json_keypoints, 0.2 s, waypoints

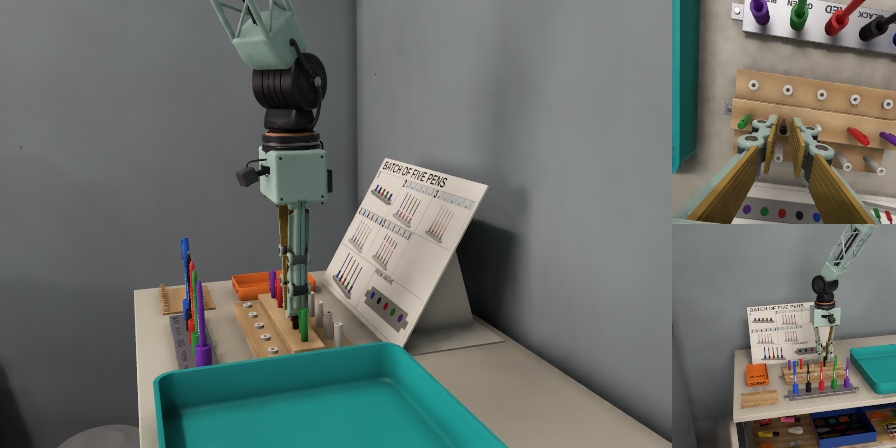R 523 -654 888, 0 0 -100, 100 1 0, 19. Camera -449 -431 1223, 94 -28 -21, -29 -96 -1
{"arm": {"points": [522.9, -654.6, 1008.3, 503.5, -654.6, 888.3, 542.4, -654.0, 888.3]}}

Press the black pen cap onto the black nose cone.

{"arm": {"points": [522.4, -653.8, 1007.9, 512.4, -653.7, 887.9, 532.4, -653.4, 887.9]}}
